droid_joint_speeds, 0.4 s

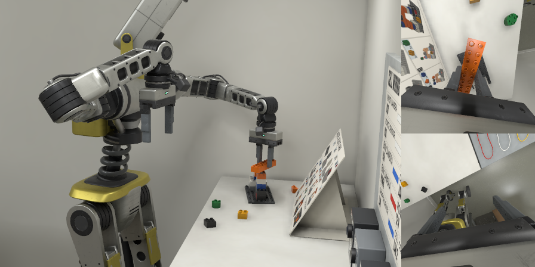R joints 113 68 -78 134 -59 107 -109, 270 -240 370, 0 0 -100, 0 -100 0, 110. L joints 41 80 -50 111 -100 85 107, 363 392 147, -1 0 -100, -98 20 1, 31. Torso joints 476. Base. Camera 958 -1530 687, -39 89 -21, 91 41 1

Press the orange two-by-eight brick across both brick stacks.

[0.00, 0.00, 0.00, 0.00, 0.00, 0.00, 0.00, 0.00, -0.15, 0.54, -0.02, -0.04, 0.32, -0.32, 0.75, 0.82, 0.000, 0.000, 0.000, 0.000]
